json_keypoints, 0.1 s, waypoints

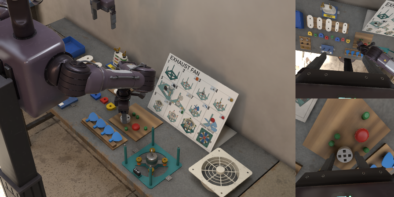R 453 -49 33, 0 0 -100, -76 -65 0, 60. L 511 116 467, 0 0 -100, 0 -100 0, 110. Base. Camera -576 -1173 1452, 55 52 -65, 68 -73 -1
{"right": {"points": [452.8, -49.4, 152.9, 483.3, -23.5, 32.9, 422.7, -75.3, 32.9]}, "left": {"points": [510.7, 116.0, 586.7, 510.6, 51.0, 466.7, 510.6, 181.0, 466.7]}, "base": [0.0, 0.0, 0.000]}

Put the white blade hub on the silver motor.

{"right": {"points": [452.3, -49.2, 149.3, 483.2, -23.7, 29.4, 422.3, -75.3, 29.3]}, "left": {"points": [510.8, 116.5, 586.5, 510.8, 51.6, 466.5, 510.9, 181.6, 466.6]}, "base": [0.2, -0.1, 0.000]}
